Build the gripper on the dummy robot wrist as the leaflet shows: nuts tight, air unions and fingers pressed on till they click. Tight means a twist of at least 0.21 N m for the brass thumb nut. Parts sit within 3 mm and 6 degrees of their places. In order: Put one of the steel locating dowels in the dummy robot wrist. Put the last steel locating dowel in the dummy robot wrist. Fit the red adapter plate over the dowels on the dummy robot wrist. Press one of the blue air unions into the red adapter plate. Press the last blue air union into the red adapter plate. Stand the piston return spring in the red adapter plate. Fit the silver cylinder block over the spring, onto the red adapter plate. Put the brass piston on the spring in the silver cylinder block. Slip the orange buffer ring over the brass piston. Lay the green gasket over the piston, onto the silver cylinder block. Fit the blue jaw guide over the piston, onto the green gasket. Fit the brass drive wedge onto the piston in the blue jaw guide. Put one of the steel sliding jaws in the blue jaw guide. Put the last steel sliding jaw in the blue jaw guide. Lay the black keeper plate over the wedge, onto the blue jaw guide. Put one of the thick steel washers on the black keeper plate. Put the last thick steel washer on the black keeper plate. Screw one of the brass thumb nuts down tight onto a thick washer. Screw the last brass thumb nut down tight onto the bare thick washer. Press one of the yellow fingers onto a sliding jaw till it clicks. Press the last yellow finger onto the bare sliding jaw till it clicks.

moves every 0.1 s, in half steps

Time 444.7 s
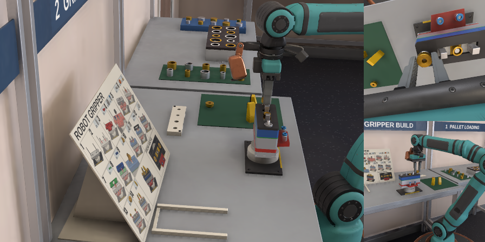C526 R562665625500600500486500401027

R502498501500648500500
R500498500500650500500
R500498500500650500500
R500498500500650500500
R500498500500648500500
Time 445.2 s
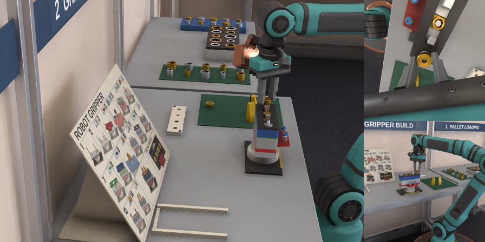C526 R562665625500600500408500461027

R502498501500648500500
R502498501500648500500
R502498501500648500500
R502498501500648500500
R502498501500642500500
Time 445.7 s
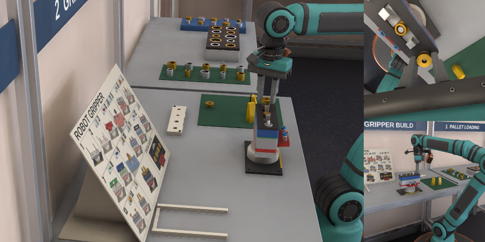C526 R562665625500600500413500549027

R502498501500604500500
R502498501500560500500
hold
hold
hold
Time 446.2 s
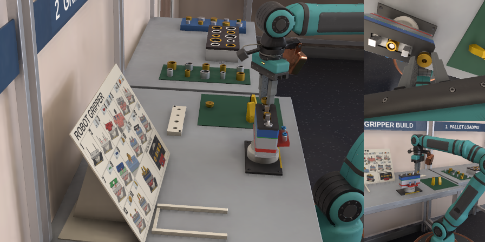C526 R562665625500600500453500588027

hold
R502498501500500500510
R502498501500500500506
hold
hold
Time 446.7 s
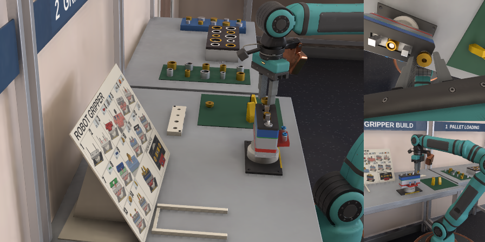C526 R562665625500600500453500588033

R500498500500476500500
R501498498500432500500
R501498498500388500500
R501498498500362500500
R500498500500354500500
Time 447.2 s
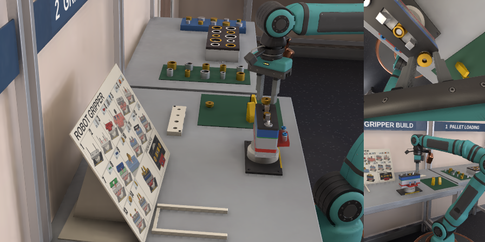C526 R562665625500600500418500557033

R500498500502352501500
R502500501502352501500
R502500501499352502500
R502500501500352500500
R500498500500352500500
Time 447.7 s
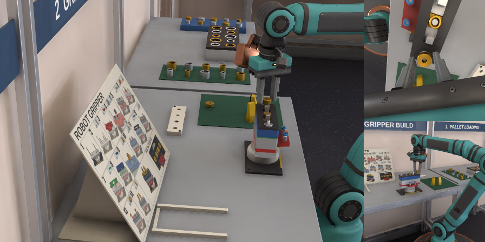C526 R562665625500600500413500450033

R500498500500350500500
R500498500500350500500
R502498501500350500500
R502498501499352502500
R502498501500352500500
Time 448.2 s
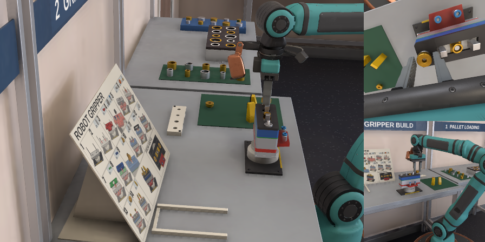C526 R562665625500600500498500400033

R502498501500352500500
R500500500500352500500
R500500500500352500500
R500500500500350500500
R502498501500350500500
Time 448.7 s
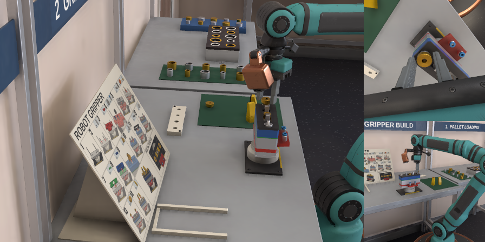C526 R562665625499600500584501447033

R502498501501350498500
R500498500501352498500
R501498498501352498500
R501498498500352500500
R503498499500352500500
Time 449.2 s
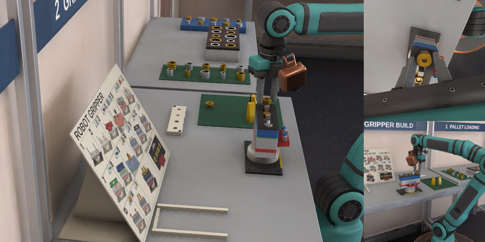C526 R562665625499600500589500545033

R502500501500352500500
R500500500501352498500
R500500500501350498500
R500498500501376498500
R500498500500418500500
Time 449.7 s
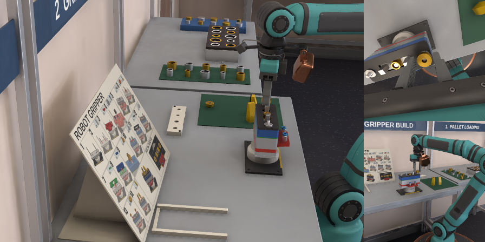C526 R562665625500600500513500599033

hold
hold
hold
hold
R502498501500500500467
hold
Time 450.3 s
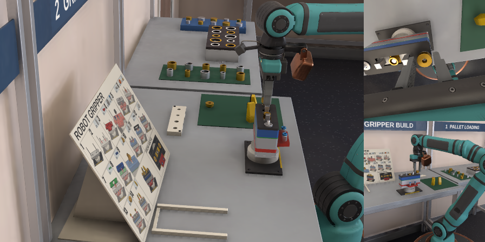C526 R562665625500600500503500600031

hold
hold
R502498501500508500500
R502498501500546500500
R502498501500592500500
R502498501500628500500
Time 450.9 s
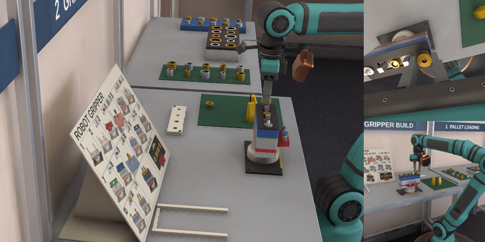C526 R562665625500600500522500598027

R502498501500642500500
R502498501500646500500
R502498501500648500500
R502498501500650500500
R502498501500650500500
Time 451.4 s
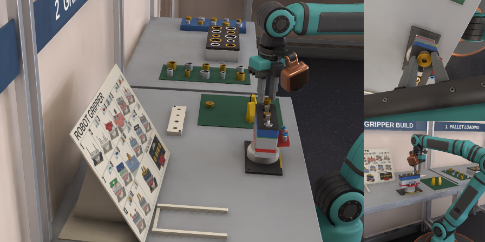C526 R562665625500600500594500534027

R502498501500650500500
R502498501500648500500
R502498501500648500500
R500498500500648500500
R500498500500650500500
